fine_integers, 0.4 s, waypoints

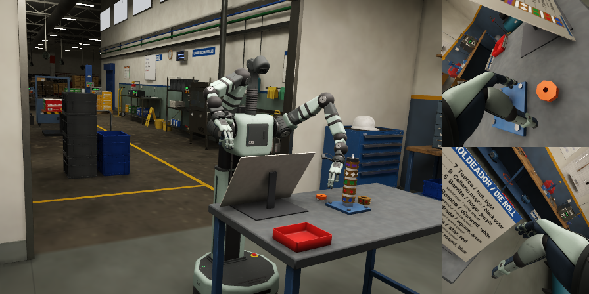R 385 -351 295, 0 0 -100, 100 0 0, 81, tips 13 -10 103, 18 89 104, 3 90 105, -11 90 102. L 482 226 88, -1 -5 -100, -59 80 -4, 78, tips 13 7 104, 20 -82 106, 5 -86 105, -9 -34 55. Base. Camera 1774 -1181 546, -85 50 -16, 49 87 5
38507,-35060,29529,-22210,-22201,25,8060,1254,-1035,10329,1775,8899,10427,331,8962,10528,-1055,8990,10218,48214,22556,8756,9750,-29641,711,7802,1268,666,10414,1962,-8222,10641,519,-8569,10539,-877,-3361,5506,0,0,0

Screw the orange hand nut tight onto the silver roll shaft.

38499,-35074,29529,-22208,-22202,23,8060,1251,-1032,10330,1776,8897,10428,329,8961,10529,-1056,8988,10219,47305,20547,4458,8161,-30365,-8,7847,1270,757,10422,1992,-8550,10441,519,-8549,10541,-798,-3438,5466,14,4,-2
